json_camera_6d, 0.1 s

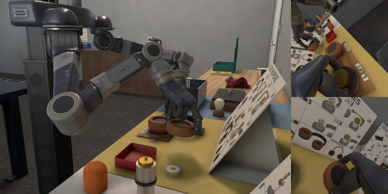R 114 86 758, -1 97 26, 78 16 -60, 84, tips 15 -4 125, 23 96 127, 6 93 126, -10 43 56, -22 42 51. L 112 60 1038, -1 97 25, 36 -23 90, 59, tips 15 -9 124, 24 -84 125, 6 -84 125, -10 -40 66, -21 -40 59. Base. Camera 373, 1 -97 -26
{"right": {"position": [0.114, 0.086, 0.758], "rotation": [0.625, -0.196, 0.756, 0.781, 0.165, -0.603], "gripper": 0.084, "thumb": [0.015, -0.004, 0.125], "index": [0.023, 0.096, 0.127], "middle": [0.006, 0.093, 0.126], "ring": [-0.010, 0.043, 0.056], "little": [-0.022, 0.042, 0.051]}, "left": {"position": [0.112, 0.060, 1.038], "rotation": [-0.935, -0.097, 0.342, 0.356, -0.234, 0.905], "gripper": 0.059, "thumb": [0.015, -0.009, 0.124], "index": [0.024, -0.084, 0.125], "middle": [0.006, -0.084, 0.125], "ring": [-0.010, -0.040, 0.066], "little": [-0.021, -0.040, 0.059]}, "base": [0.000, 0.000, 0.000]}

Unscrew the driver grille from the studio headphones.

{"right": {"position": [0.114, 0.086, 0.758], "rotation": [0.625, -0.197, 0.756, 0.781, 0.165, -0.602], "gripper": 0.069, "thumb": [0.016, 0.039, 0.125], "index": [0.021, 0.079, 0.129], "middle": [0.007, 0.071, 0.122], "ring": [-0.011, 0.043, 0.056], "little": [-0.022, 0.042, 0.051]}, "left": {"position": [0.112, 0.060, 1.037], "rotation": [-0.678, -0.189, 0.710, 0.735, -0.168, 0.657], "gripper": 0.060, "thumb": [0.015, -0.009, 0.124], "index": [0.024, -0.084, 0.125], "middle": [0.006, -0.084, 0.125], "ring": [-0.010, -0.040, 0.066], "little": [-0.021, -0.040, 0.059]}, "base": [0.000, 0.000, 0.000]}
